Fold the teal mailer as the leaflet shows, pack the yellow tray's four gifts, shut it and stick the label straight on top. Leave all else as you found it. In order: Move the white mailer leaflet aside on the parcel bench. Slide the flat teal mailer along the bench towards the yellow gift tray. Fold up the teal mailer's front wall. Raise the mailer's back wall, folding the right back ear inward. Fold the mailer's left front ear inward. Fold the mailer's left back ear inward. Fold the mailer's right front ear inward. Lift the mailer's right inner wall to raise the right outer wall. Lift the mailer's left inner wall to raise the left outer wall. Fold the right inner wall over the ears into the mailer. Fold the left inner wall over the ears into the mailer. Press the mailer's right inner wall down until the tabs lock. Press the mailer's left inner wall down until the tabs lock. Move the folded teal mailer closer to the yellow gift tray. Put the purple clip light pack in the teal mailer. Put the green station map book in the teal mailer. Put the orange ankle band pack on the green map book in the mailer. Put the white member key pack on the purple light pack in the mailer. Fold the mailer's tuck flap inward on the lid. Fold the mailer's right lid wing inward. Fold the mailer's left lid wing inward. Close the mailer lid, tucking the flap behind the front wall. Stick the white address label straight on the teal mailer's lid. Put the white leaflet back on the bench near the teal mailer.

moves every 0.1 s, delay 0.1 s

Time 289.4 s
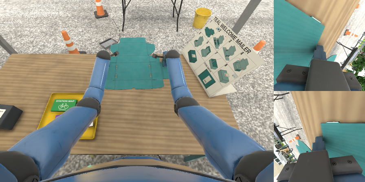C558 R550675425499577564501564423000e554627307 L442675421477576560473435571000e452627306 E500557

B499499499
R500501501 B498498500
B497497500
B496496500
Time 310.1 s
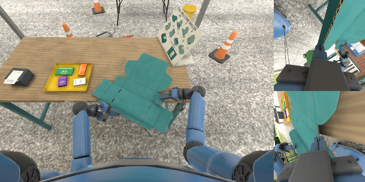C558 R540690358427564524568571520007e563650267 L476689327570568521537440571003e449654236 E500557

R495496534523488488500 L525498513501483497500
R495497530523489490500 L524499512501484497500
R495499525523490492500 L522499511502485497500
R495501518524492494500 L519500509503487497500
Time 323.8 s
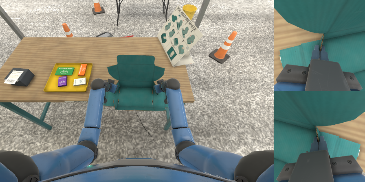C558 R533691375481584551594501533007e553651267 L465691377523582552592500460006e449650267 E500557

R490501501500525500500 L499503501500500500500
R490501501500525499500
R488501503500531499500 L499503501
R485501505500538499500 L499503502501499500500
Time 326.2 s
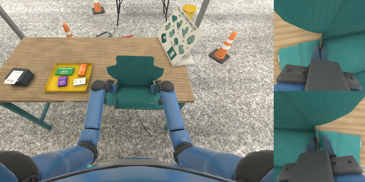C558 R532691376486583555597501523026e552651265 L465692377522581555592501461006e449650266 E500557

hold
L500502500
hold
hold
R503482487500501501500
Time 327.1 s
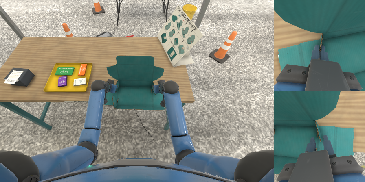C558 R534680366486582555598506516028e554652257 L465692377523581555592501461006e449650266 E500557

R508499471497524521500 L501501500500498500500
R508504472497526523500 L503501499500489500500
R508504472496527524500 L506501498500482500500
R508504472496527524500 L505501498500487500500
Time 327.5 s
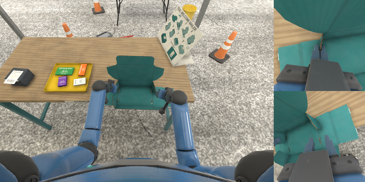C558 R538679353481580557591536481034e556654243 L465692377518581556595501468006e450651265 E500557

R508505472496527524500
R507505473496527524500
R507504473495526524500 L500500500
R507504474495525524500
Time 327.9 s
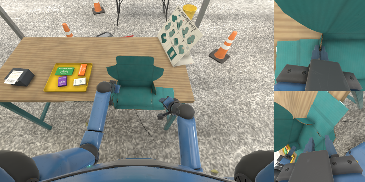C558 R541681340476575561557562446034e556652226 L467692377512581558598501479006e451651264 E500557

R507504475496525523500
R506504479497521519500
R504503485497515514500
R501505494498508508500
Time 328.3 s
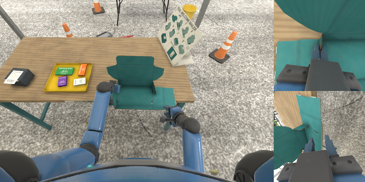C558 R544682329474571566510569429034e554648212 L467692377512581558598501479006e451651264 E500557

R499508503499504503500
R496515512
R493520519500500500500
R491522522
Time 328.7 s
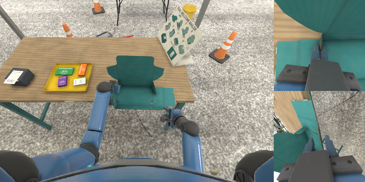C558 R544687330474570566498568427034e555648212 L467692377512581558598501479006e451651264 E500557

R492521520500500500466
R495513512
R498504504
R500500501
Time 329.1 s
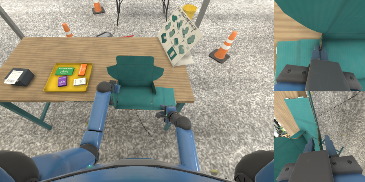C558 R541695338474570566498568427034e556651219 L467692377512581558598501479006e451651263 E500557

hold
hold
hold
R500500500
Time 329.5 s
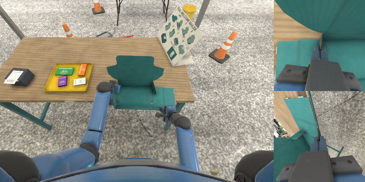C558 R541695338474570566498568427006e556651220 L467692377512581558598501479006e451651264 E500557

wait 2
R499496504500491492500
R499492509499481482500
R496489512499474476500
R493488513499470473500
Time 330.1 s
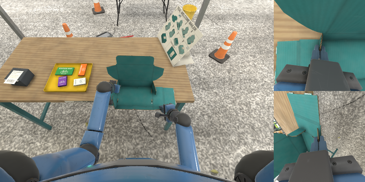C558 R540693340475574562518567428006e556652224 L467692377512581558598501479006e451651264 E500557

R489488513499467469500
R486490512499464466500 L500501500
R482492511498462464500
R479495508498462463500
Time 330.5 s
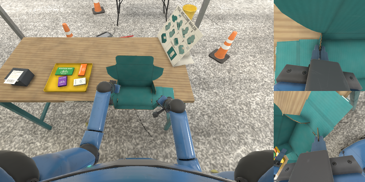C558 R536688346484585551577543453002e557654239 L467692377512581558598501479006e451651264 E500557

R477498505499461463500
R476502501499460464500
R477505498499462465500
R479508495499463466500
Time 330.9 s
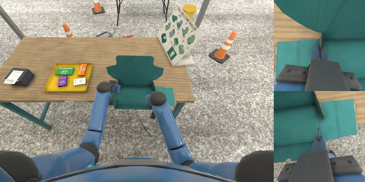C558 R526686348506589546599489509002e553653250 L467692377512581558598501479006e451651264 E500557

R482510493499466469500
R485511491499469471500
R489511491499473475500
R493510493499479480500
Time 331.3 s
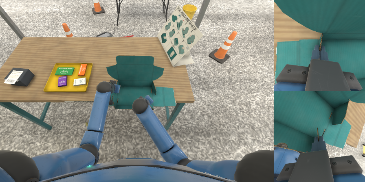C558 R518689345523582553564447555002e551653250 L467692377512581558598501479006e451651263 E500557

R497506496499488489500
R500502500499498499500
R504498505500512511500
R508494509501523521500
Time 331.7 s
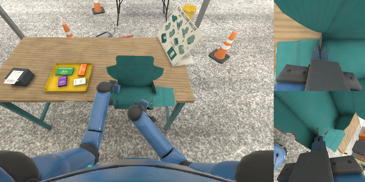C558 R516691343526578557542437566002e551653248 L467692377512581558598501479006e451651264 E500557

R514492510501532529500
R519492510501538535500
R522495508501539537500
R523498505501539536524
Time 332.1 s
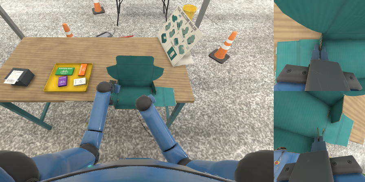C558 R521687347515586548587465536002e551653251 L467692377512581558598501479006e451651264 E500557

R521501502501535532500
R517502500500528526500
R510503499500516514500
R504500500501506504500
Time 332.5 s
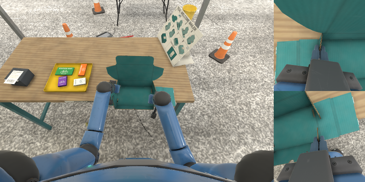C558 R530686348496589545598512486014e555654247 L467692377512581558598501479006e451651264 E500557

hold
R500500500500500500500
hold
hold
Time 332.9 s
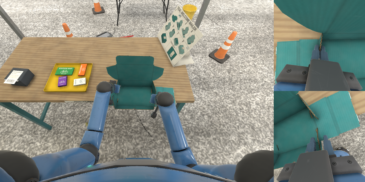C558 R531686348495589546597516481026e555654246 L467692377512581558598501479006e451651264 E500557

hold
R501480490 L500500502497500500500
R502462481 L500499503493500500500
R502467482 L500498505490501500500
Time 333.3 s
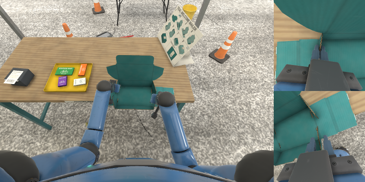C558 R531680345495588546597516481026e555654245 L467692377512583555598500479006e451651265 E500557

R502480488498498502500 L500498505488501500500
R505496493495495506500 L499497506487501500500
R509510496493493511510 L499498507487502500500
R514520496491490519500 L500498507486501500500
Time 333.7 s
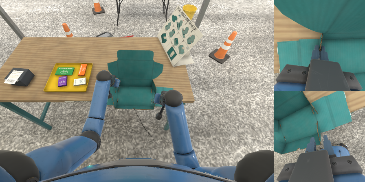C558 R533674340487590542597521485026e556654244 L467690379513592538597496477006e452647276 E500557

R518524495490489527500 L500498506486500500500
R520525496494492532500 L500498506487500500500
R520524497499497535500 L501499506488500500500
R520521499504505535500 L501500506490500500500
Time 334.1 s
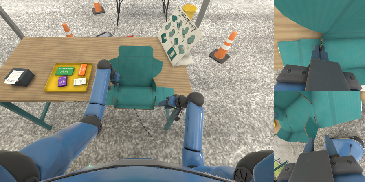C558 R541685338445579528581559493036e556654245 L466689382513598517597491478006e452639290 E500557

R521518501507511534500 L500500504492500500500
R521518503509517531500 L500501502496500500500
R522517505511522528500
R523516504512526525500
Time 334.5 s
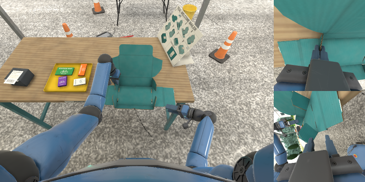C558 R551694338422539549540591491036e557654243 L466689383513599507597489479006e453633299 E500557

R524516504511529522500
R525515504510531519500
R524515503508531516500
R515510501504520509500
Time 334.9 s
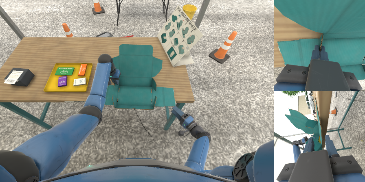C558 R562700340445505583505600498036e554654240 L466689383513599508597489479006e453633299 E500557

hold
R499500501
hold
R498500502
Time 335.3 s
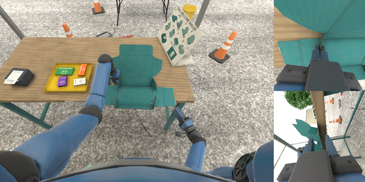C558 R565702341455500589500600500036e553653238 L466689383513599508597489479006e453633299 E500557

R494499510500500500500
R490499519
R489500522
R491500520500501500464
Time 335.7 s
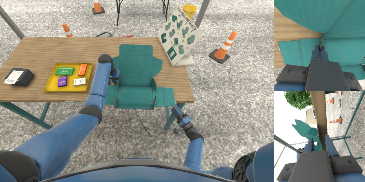C558 R562702346455500589500600500036e554654239 L467689383513599508597489479006e453633299 E500557

R494500512
R497500504
R500500501
hold
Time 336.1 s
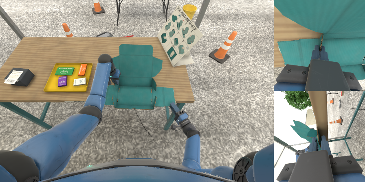C558 R559702351456500590500600500008e556654242 L466689383513599508597489479006e453633299 E500557

hold
hold
hold
R498487501500500488500
R496473501499500475500
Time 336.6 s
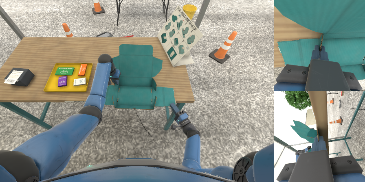C558 R560702351456501590502600500002e556654242 L466689383513599508597489479006e453633299 E500557

R491466500499500468500
R486465500499499466500
R483469500499499468500 L500501500500501500500
R481474501499499471500
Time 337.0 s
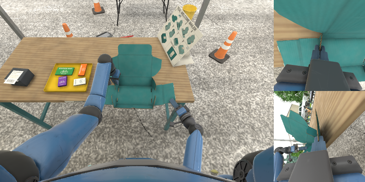C558 R556687351462524589550587497002e550652228 L466689383513599508597489479006e453633299 E500557

R480477502500499474500
R480481502500498477500
R480485501499499479500
R480488501499499480500
